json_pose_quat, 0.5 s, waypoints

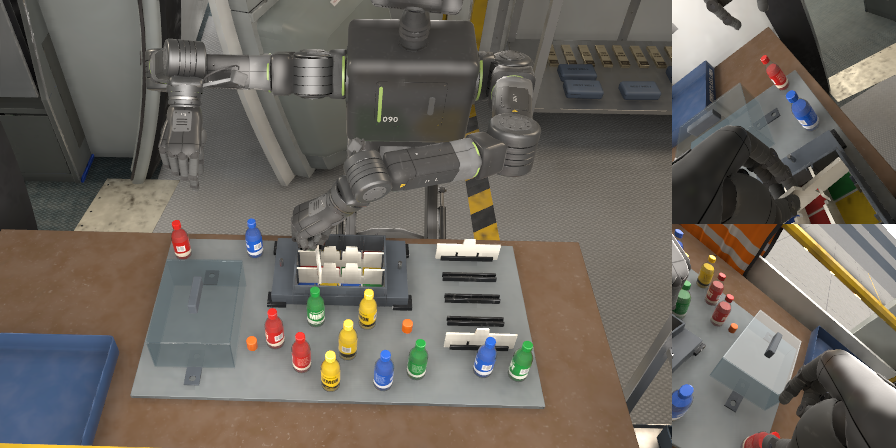R 399 -428 214, 6 0 -100, 100 0 6, 20, tips 15 23 125, 15 71 125, 6 44 75, -10 40 66, -22 39 60. L 469 -197 120, -9 6 -99, -1 100 6, 0, tips 16 -38 124, 20 -54 125, 4 -52 123, -10 -40 66, -22 -39 59. Base. Camera 1337 -131 1087, -69 -2 -73, -3 100 0
{"right": {"position": [0.399, -0.428, 0.214], "rotation": [0.019, 0.706, 0.707, 0.021], "gripper": 0.020, "thumb": [0.015, 0.023, 0.125], "index": [0.015, 0.071, 0.125], "middle": [0.006, 0.044, 0.075], "ring": [-0.010, 0.040, 0.066], "little": [-0.022, 0.039, 0.060]}, "left": {"position": [0.469, -0.197, 0.120], "rotation": [0.043, 0.008, -0.999, -0.030], "gripper": 0.000, "thumb": [0.016, -0.038, 0.124], "index": [0.020, -0.054, 0.125], "middle": [0.004, -0.052, 0.123], "ring": [-0.010, -0.040, 0.066], "little": [-0.022, -0.039, 0.059]}, "base": [0.000, 0.000, 0.000]}

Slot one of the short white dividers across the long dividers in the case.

{"right": {"thumb": [0.015, 0.022, 0.125], "index": [0.015, 0.072, 0.125], "little": [-0.021, 0.039, 0.060]}, "left": {"position": [0.467, -0.196, 0.095], "rotation": [0.014, 0.008, -0.999, -0.030], "thumb": [0.014, -0.042, 0.123], "index": [0.021, -0.051, 0.124], "middle": [0.004, -0.052, 0.124], "ring": [-0.010, -0.041, 0.066], "little": [-0.021, -0.039, 0.059]}}
